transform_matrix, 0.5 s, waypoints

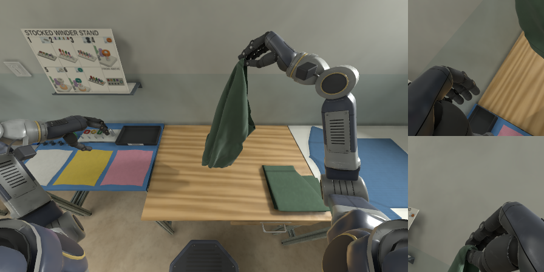R 574 -118 800, 49 71 -51, 60 16 79, 0, tips 14 36 125, 21 51 126, 4 52 128, -12 47 122, -28 49 109. L 446 387 572, 21 -15 -96, -78 57 -26, 60, tips 15 -9 124, 21 -84 125, 4 -84 125, -13 -84 122, -28 -87 109. Base. Head 0 49. Camera 113 1 976, 66 0 -75, 0 -100 0
right matrix: -0.638 0.597 0.486 0.574 0.688 0.159 0.708 -0.118 0.345 0.786 -0.513 0.800; gripper: 0.000; thumb: 0.014 0.036 0.125; index: 0.021 0.051 0.126; middle: 0.004 0.052 0.128; ring: -0.012 0.047 0.122; little: -0.028 0.049 0.109
left matrix: -0.590 -0.779 0.214 0.446 -0.808 0.569 -0.155 0.387 -0.001 -0.264 -0.964 0.572; gripper: 0.060; thumb: 0.015 -0.009 0.124; index: 0.021 -0.084 0.125; middle: 0.004 -0.084 0.125; ring: -0.013 -0.084 0.122; little: -0.028 -0.087 0.109
base: 0.000 0.000 0.000
head: 0.002 0.852

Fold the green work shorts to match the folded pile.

right matrix: -0.434 0.687 0.582 0.577 0.694 -0.157 0.703 -0.132 0.575 0.709 -0.409 0.801; thumb: 0.020 0.073 0.106; index: 0.019 0.029 0.115; middle: 0.005 0.038 0.119; little: -0.028 0.050 0.109
left matrix: -0.590 -0.779 0.215 0.445 -0.808 0.569 -0.155 0.387 -0.002 -0.265 -0.964 0.572; gripper: 0.059; thumb: 0.015 -0.010 0.124
head: 0.001 0.852
